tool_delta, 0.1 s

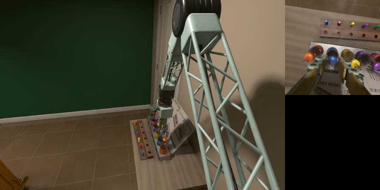R 148 761 738, 0 100 0, -16 0 99, 37. Base. Camera 966, 0 52 85, 100 0 0

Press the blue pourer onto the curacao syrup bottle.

R500500498500500500513 B500500500
